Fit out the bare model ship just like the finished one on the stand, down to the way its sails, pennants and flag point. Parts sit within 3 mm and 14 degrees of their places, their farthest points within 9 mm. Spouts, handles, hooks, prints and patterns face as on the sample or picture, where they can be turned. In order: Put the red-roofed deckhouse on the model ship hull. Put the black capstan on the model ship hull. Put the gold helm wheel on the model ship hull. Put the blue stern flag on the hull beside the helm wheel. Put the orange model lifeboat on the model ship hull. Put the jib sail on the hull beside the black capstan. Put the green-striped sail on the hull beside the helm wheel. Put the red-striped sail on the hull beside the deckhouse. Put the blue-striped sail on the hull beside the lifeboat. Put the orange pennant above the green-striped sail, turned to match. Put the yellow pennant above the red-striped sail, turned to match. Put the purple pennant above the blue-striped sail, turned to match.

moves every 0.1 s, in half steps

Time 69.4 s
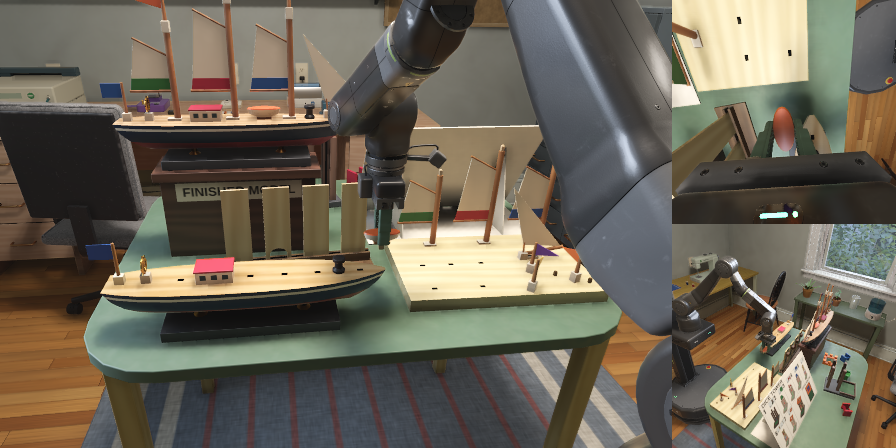C526 R521598438501600500508500400027e532480375

R395480488
R396486478500498500500
R399492467500498500500
R402498459
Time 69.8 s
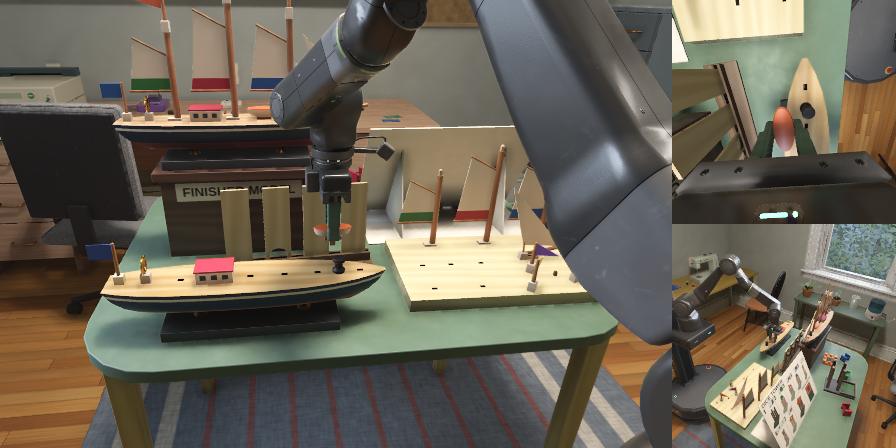C526 R498595432500600500511500401027e521480369

R410508453
R422516453
R446524465
R470526480
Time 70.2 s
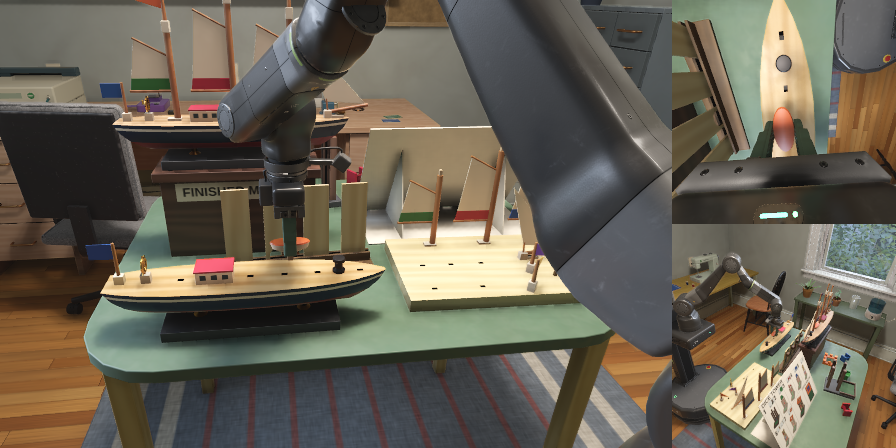C526 R482597422500600500511500401027e512481364

R489518495
R496508501
hold
hold
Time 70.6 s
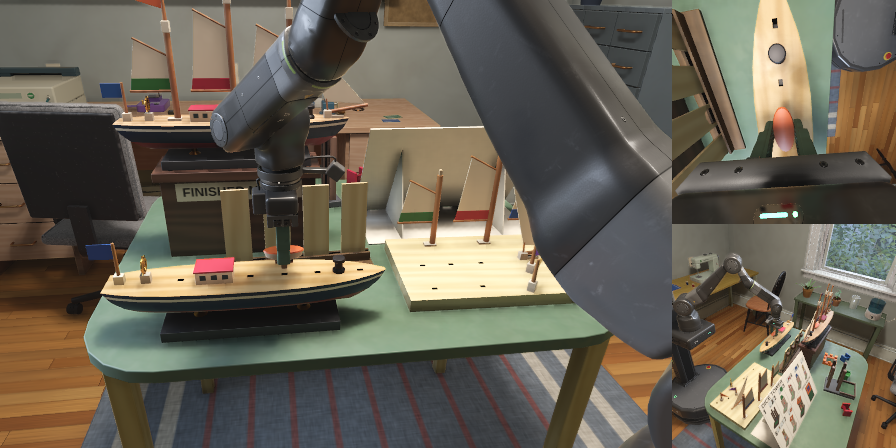C526 R480599421500600500511500401027e511482364

R501502504
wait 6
R501510503
R501518503
R501520503
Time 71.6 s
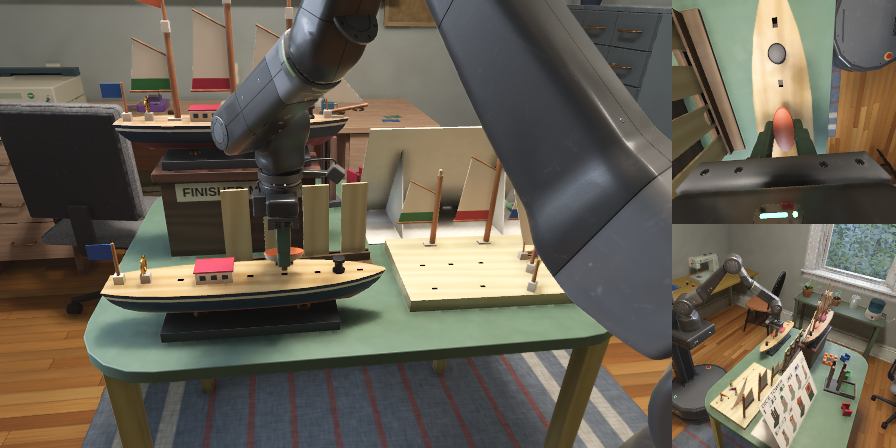C526 R480601421500600500511500401027e511483364

R501514504
R501512504
R501514503
R499516502
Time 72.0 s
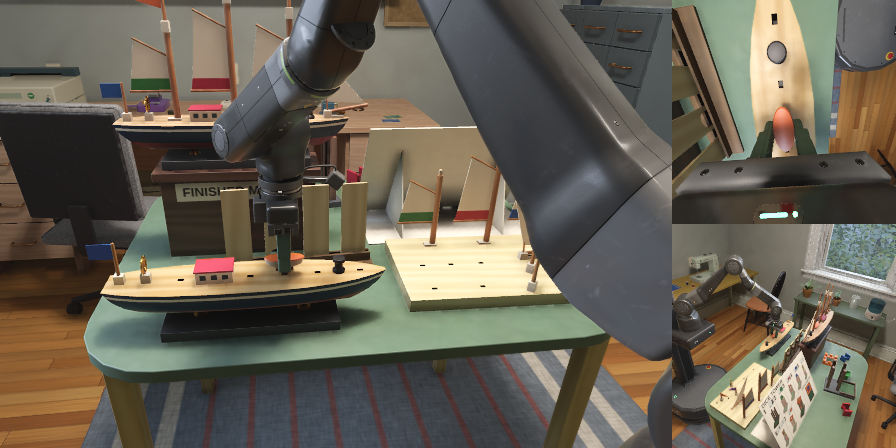C526 R480603421500600500511500401027e510484365

R499520504
R501522504
R501520503
R501514503
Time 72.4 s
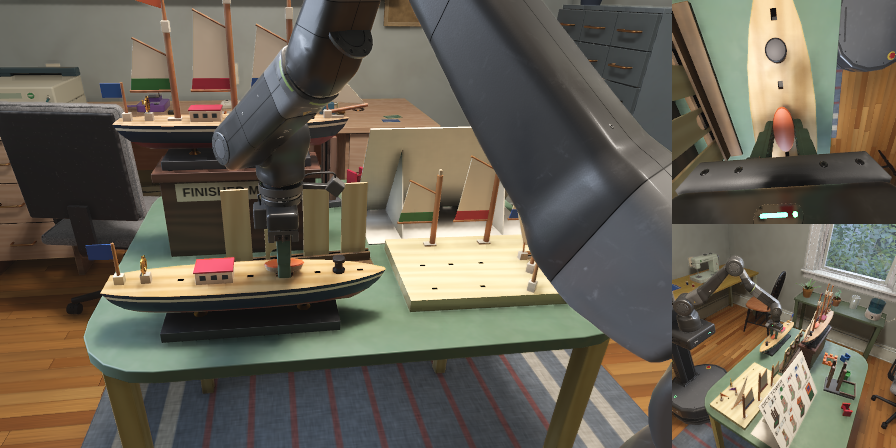C526 R480606421500600500511500401027e509486366

hold
hold
R501508503
R501504503498500499519
R501502503
